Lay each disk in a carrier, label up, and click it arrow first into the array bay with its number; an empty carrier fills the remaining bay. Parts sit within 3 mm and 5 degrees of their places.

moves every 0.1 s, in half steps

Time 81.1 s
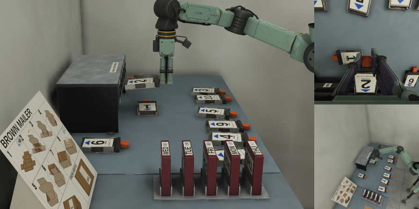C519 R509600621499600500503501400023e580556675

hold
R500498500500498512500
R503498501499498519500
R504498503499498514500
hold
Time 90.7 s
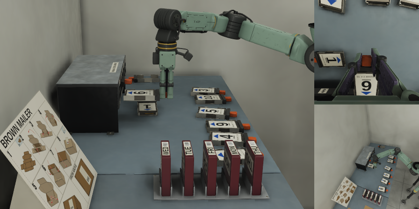C519 R509607601498600500503500400023e572559665

R492496498
R483496498
R477496499
R473498501
R457500501
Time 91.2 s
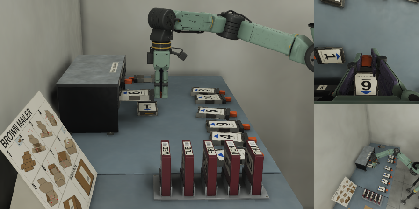C519 R503606601499600500503500400023e570559662

R437502498
R426504498
R422502499502500504500
R419500499
R413500500
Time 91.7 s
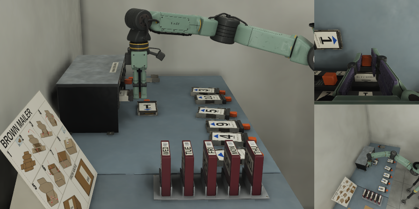C519 R485607600501600500504500400023e562560646

R428500498
R447500499
R468500499
R482500501
R491500500
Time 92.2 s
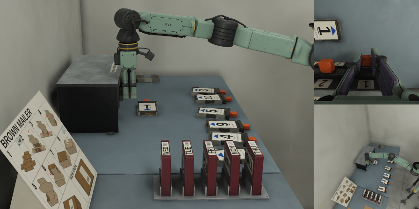C519 R478607600501600501504501400023e559561635

R503498501
R504498500
hold
hold
R502498499500502500516
